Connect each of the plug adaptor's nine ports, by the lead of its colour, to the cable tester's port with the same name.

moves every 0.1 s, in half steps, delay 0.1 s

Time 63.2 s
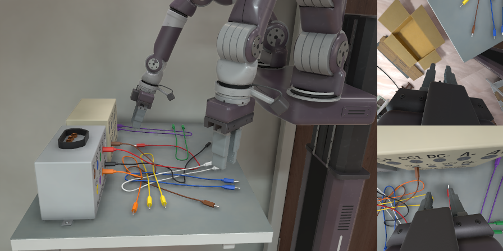C520 R457613540469595493476500597042e511501549 L521579401496600504564500577025e551464428

R508560526
R504546511
R503530505
R504514503
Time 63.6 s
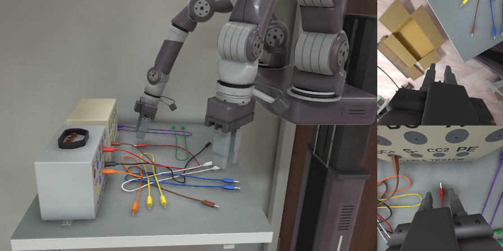C520 R458625545470595492474500597042e511511551 L520579401496600504564500577025e551464428

hold
hold
hold
hold
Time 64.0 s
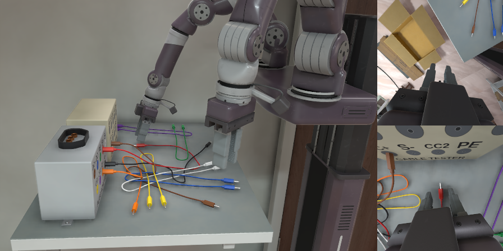C520 R458626545470595492475500597042e511511551 L521579401496600504564500577025e551464428

R502498500500502500483
R504500501500506500500
R510502502500510500500
R511506504500512500500
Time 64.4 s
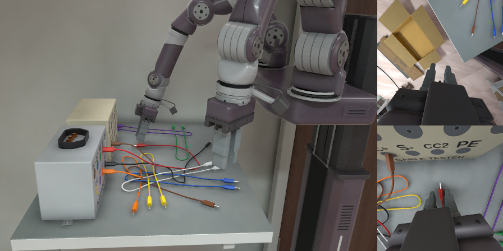C520 R459627545470595494479500598025e511511551 L520579401496600504564500577025e551464428

R511514504500512502500
R510524504498508500500
R506524501498504500500
R504522501
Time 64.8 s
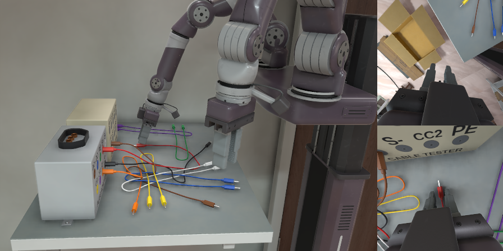C520 R461631545470595495485500599025e511515550 L521579401496600504564500577025e551464428

R504516501
R502510502
R500506502
R502506500
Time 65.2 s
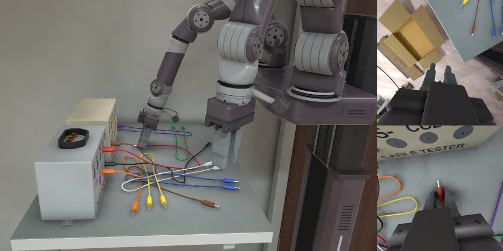C520 R461634545470595495485500599025e511517550 L521579401496600504564500577025e551464428

hold
hold
hold
R504504501500500500475
